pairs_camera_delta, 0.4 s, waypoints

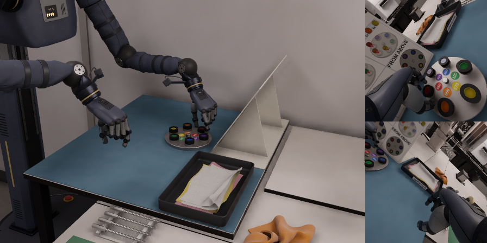R -195 57 1190, -1 91 41, 95 14 -28, 29, tips 15 17 125, 15 77 125, 6 44 74, -10 40 66, -21 39 59. L 68 21 1495, 3 90 44, -55 -35 76, 29, tips 15 -16 124, 15 -77 125, 6 -43 74, -10 -41 65, -21 -40 58. Base. Camera 670, 2 -91 -41

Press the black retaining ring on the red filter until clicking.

R: position x=+0 y=+0 z=+0 grip=+1 thumb thumb_x=+0 thumb_y=+0 thumb_z=+0 index index_x=+0 index_y=+0 index_z=+0 middle middle_x=+0 middle_y=+0 middle_z=+0 ring ring_x=+0 ring_y=+0 ring_z=+0 little little_x=+0 little_y=+0 little_z=+0 | L: position x=+0 y=-15 z=-7 grip=+1 thumb thumb_x=+0 thumb_y=+0 thumb_z=+0 index index_x=+0 index_y=+0 index_z=+0 middle middle_x=+0 middle_y=+0 middle_z=+0 ring ring_x=+0 ring_y=+1 ring_z=+0 little little_x=+0 little_y=+1 little_z=+1 | base forward=+0 left=+0 turn_left=+0.0
